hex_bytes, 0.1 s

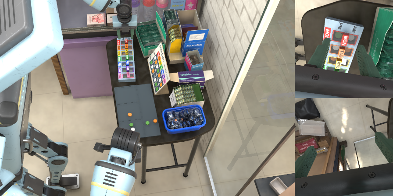R -41 1117 414, 0 100 0, -6 0 100, 110. L -76 1297 1150, 1 100 1, 100 -1 8, 50. Base. Camera 2066, 2 85 52, 100 -2 0

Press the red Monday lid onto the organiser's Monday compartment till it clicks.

8008008008008008000008097AA6EB8008008008C7800800800
